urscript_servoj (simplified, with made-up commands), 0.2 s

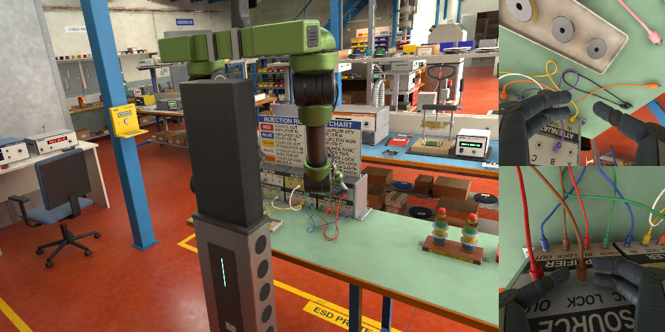R joints -26 14 81 -36 -97 -69, 558 -57 122, 20 12 -97, -10 99 11, 28, tips 0 -24 130, 12 21 130, -12 21 130. L joints 2 -18 116 -43 -99 -68, 372 320 135, 25 11 -96, -42 91 0, 27, tips 0 23 129, 12 -21 131, -12 -21 131. Torso joints 816. Base. Camera -867 -720 838, 73 60 -33, 61 -79 -9
right: servoj([-0.4506, 0.2445, 1.4192, -0.6261, -1.6857, -1.1967])
right: rq_move(198)
right: set_thumb([0.000, -0.024, 0.130])
right: set_index([0.012, 0.021, 0.130])
right: set_middle([-0.012, 0.021, 0.130])
left: servoj([0.0332, -0.3148, 2.0269, -0.7492, -1.7306, -1.1833])
left: rq_move(200)
left: set_thumb([0.000, 0.023, 0.129])
left: set_index([0.012, -0.021, 0.131])
left: set_middle([-0.012, -0.021, 0.131])
set_torso([0.816])
set_base([0.000, 0.000, 0.0000])

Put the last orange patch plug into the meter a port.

right: servoj([-0.4496, 0.2436, 1.4234, -0.6265, -1.6879, -1.1993])
right: rq_move(202)
right: set_thumb([0.000, -0.022, 0.129])
right: set_index([0.012, 0.022, 0.130])
right: set_middle([-0.012, 0.021, 0.131])
left: rq_move(201)
left: set_thumb([0.000, 0.023, 0.130])
set_base([0.000, 0.000, -0.0003])
